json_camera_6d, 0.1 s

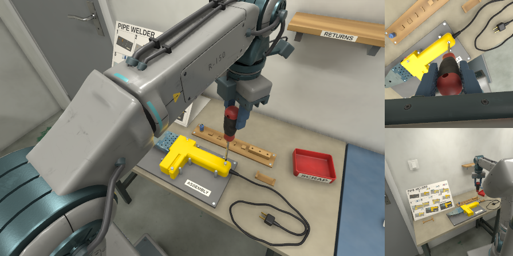R 96 -23 466, 3 67 74, 49 64 -60, 33. Camera 567, -3 -67 -74
{"arm": {"position": [0.096, -0.023, 0.466], "rotation": [0.874, -0.376, 0.308, 0.485, 0.636, -0.600], "gripper": 0.033}}

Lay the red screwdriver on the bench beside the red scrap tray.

{"arm": {"position": [0.096, -0.028, 0.461], "rotation": [0.855, -0.399, 0.333, 0.519, 0.627, -0.582], "gripper": 0.024}}
